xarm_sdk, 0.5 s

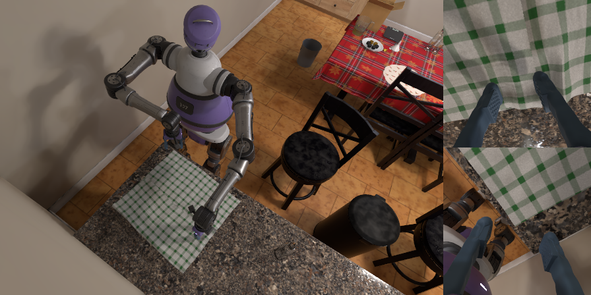R 374 88 83, 0 0 -100, 63 -77 0, 61. L 642 453 37, 0 0 -100, -100 8 0, 41. Camera 927 593 1249, -50 -21 -84, -54 84 11
right.set_servo_cartesian([373.9, 87.5, 83.0, -179.8, -0.1, 39.4])
right.set_gripper_position(515)
left.set_servo_cartesian([641.8, 453.5, 36.8, 180.0, -0.2, -94.7])
left.set_gripper_position(347)

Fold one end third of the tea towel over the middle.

right.set_servo_cartesian([373.3, 87.3, 83.2, -179.9, -0.1, 39.4])
left.set_servo_cartesian([569.0, 473.3, 74.8, 180.1, 0.0, -80.6])
left.set_gripper_position(420)
